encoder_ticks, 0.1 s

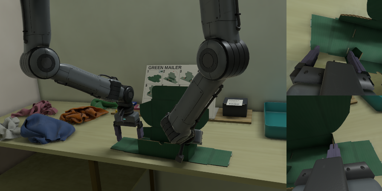R joints -10 12 -56 59 47 -2 37, 335 -142 55, 85 -1 -53, -1 -100 0, 2. L joints -14 3 -24 81 11 -61 13, 295 127 49, 10 0 -100, -1 -100 0, 94. Torso joints 724. Base. Camera -650 -366 525, 88 39 -26, 38 -92 -8
1938,2181,1411,2721,2579,2028,2467,2,1884,2082,1775,2964,2173,1358,2198,94,724,0,0,2048

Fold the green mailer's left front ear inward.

1940,2183,1412,2720,2556,2004,2467,0,1897,2069,1746,2950,2198,1339,2204,94,723,0,0,2048
